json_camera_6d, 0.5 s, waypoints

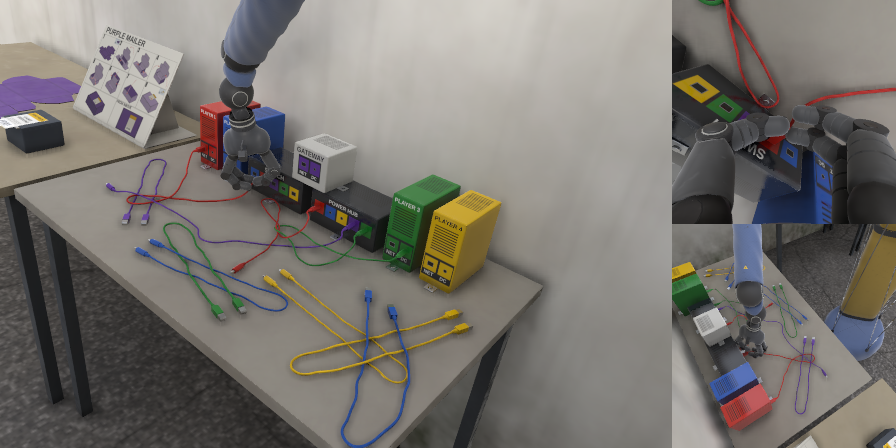R -205 -99 1397, 7 75 66, -100 2 8, 0, tips 0 -5 156, 15 18 160, -15 13 161. Base. Camera 673, 11 -86 -50
{"arm": {"position": [-0.205, -0.099, 1.397], "rotation": [-0.042, 0.666, -0.745, -0.997, 0.023, 0.076], "gripper": 0.000, "thumb": [0.000, -0.005, 0.156], "index": [0.015, 0.018, 0.160], "middle": [-0.015, 0.013, 0.161]}, "base": [0.000, 0.000, 0.000]}

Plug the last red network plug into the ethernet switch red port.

{"arm": {"position": [-0.207, -0.098, 1.397], "rotation": [-0.056, 0.665, -0.745, -0.996, 0.016, 0.089], "gripper": 0.024, "thumb": [0.000, -0.025, 0.159], "index": [0.015, 0.022, 0.161], "middle": [-0.015, 0.023, 0.161]}, "base": [0.000, 0.000, 0.000]}
